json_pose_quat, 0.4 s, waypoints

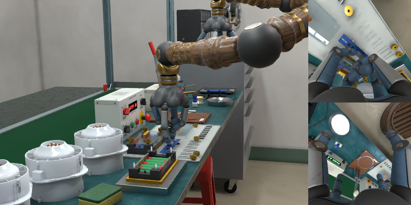R 621 -349 275, 0 0 -100, 0 100 0, 195, tips 0 -110 179, 109 0 179, 0 109 179, -109 0 179. L 671 295 45, 0 0 -100, -100 -3 0, 0, tips 0 -14 154, 27 0 179, 0 25 113, -27 0 179. Base. Camera 272 1627 426, 32 -93 -18, -95 -32 -3
{"right": {"position": [0.621, -0.349, 0.275], "rotation": [0.000, 0.000, -1.000, 0.000], "gripper": 0.195, "thumb": [0.000, -0.110, 0.179], "index": [0.109, 0.000, 0.179], "middle": [0.000, 0.109, 0.179], "ring": [-0.109, 0.000, 0.179]}, "left": {"position": [0.671, 0.295, 0.045], "rotation": [0.000, 0.716, -0.698, -0.002], "gripper": 0.000, "thumb": [0.000, -0.014, 0.154], "index": [0.027, 0.000, 0.179], "middle": [0.000, 0.025, 0.113], "ring": [-0.027, 0.000, 0.179]}, "base": [0.000, 0.000, 0.000]}

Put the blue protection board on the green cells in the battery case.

{"right": {"position": [0.621, -0.348, 0.275]}, "left": {"position": [0.672, 0.295, 0.037], "rotation": [-0.001, 0.716, -0.698, -0.002], "thumb": [0.000, -0.016, 0.153], "middle": [0.000, 0.026, 0.112]}}
